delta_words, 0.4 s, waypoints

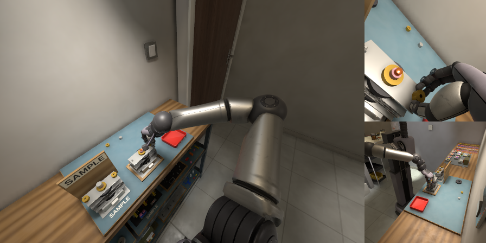R -142 463 368, 0 100 -1, -75 0 66, 16, tips 13 25 104, 20 54 105, 5 53 105, -9 36 47. Base. Camera 583, 0 67 74, 100 0 0

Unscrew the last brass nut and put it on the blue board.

R right 0 cw 1 open 7t500497500i500502500m500503500r500499504 B500500500
